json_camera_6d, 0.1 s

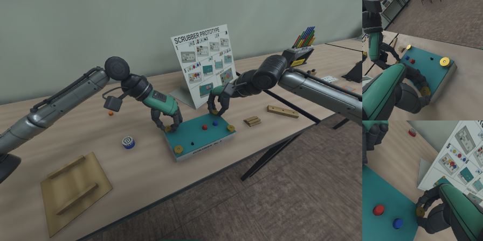R 136 -36 475, 0 69 72, -50 -63 60, 15, tips 10 31 124, 26 60 125, 5 62 125, -10 42 56, -22 41 51. L -46 24 415, 0 69 72, -100 -1 1, 16, tips 15 -31 124, 24 -62 125, 5 -62 125, -10 -42 56, -22 -41 51. Base. Head 0 26. Camera 371, 0 -70 -72
{"right": {"position": [0.136, -0.036, 0.475], "rotation": [-0.865, 0.362, -0.348, -0.502, -0.626, 0.597], "gripper": 0.015, "thumb": [0.010, 0.031, 0.124], "index": [0.026, 0.060, 0.125], "middle": [0.005, 0.062, 0.125], "ring": [-0.010, 0.042, 0.056], "little": [-0.022, 0.041, 0.051]}, "left": {"position": [-0.046, 0.024, 0.415], "rotation": [-0.012, 0.720, -0.694, -1.000, -0.007, 0.010], "gripper": 0.016, "thumb": [0.015, -0.031, 0.124], "index": [0.024, -0.062, 0.125], "middle": [0.005, -0.062, 0.125], "ring": [-0.010, -0.042, 0.056], "little": [-0.022, -0.041, 0.051]}, "base": [0.000, 0.000, 0.000], "head": [0.000, 0.448]}

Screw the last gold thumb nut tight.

{"right": {"position": [0.136, -0.032, 0.479], "rotation": [-0.890, 0.326, -0.319, -0.456, -0.639, 0.620], "gripper": 0.000, "thumb": [0.023, 0.060, 0.113], "index": [0.021, 0.045, 0.119], "middle": [0.005, 0.049, 0.119], "ring": [-0.011, 0.044, 0.055], "little": [-0.022, 0.042, 0.051]}, "left": {"position": [-0.046, 0.027, 0.419], "rotation": [-0.064, 0.713, -0.699, -0.998, -0.044, 0.046], "gripper": 0.001, "thumb": [0.017, -0.057, 0.114], "index": [0.022, -0.049, 0.120], "middle": [0.005, -0.050, 0.119], "ring": [-0.010, -0.043, 0.055], "little": [-0.021, -0.041, 0.051]}, "base": [0.000, 0.000, 0.000], "head": [0.000, 0.448]}
